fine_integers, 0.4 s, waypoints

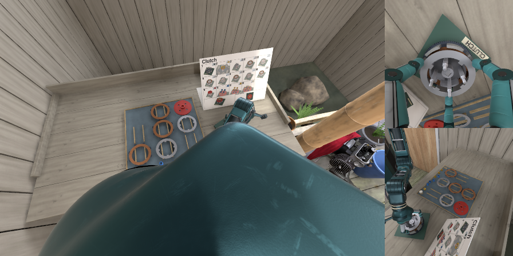R 103 -507 73, 0 0 -100, 14 99 0, 108, tips 0 -64 153, 52 30 153, -55 32 152. Base. Head -53 63. Camera 68 -51 776, 28 -36 -89, -79 -61 0
10325,-50667,7314,2152,31337,64,10794,0,-6367,15270,5203,3004,15251,-5462,3153,15243,0,0,0,-9180,10966

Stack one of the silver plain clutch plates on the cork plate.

10317,-50681,7410,2163,31334,24,10701,0,-6375,15268,5215,3011,15249,-5512,3153,15297,20,1,-6,-9157,10966
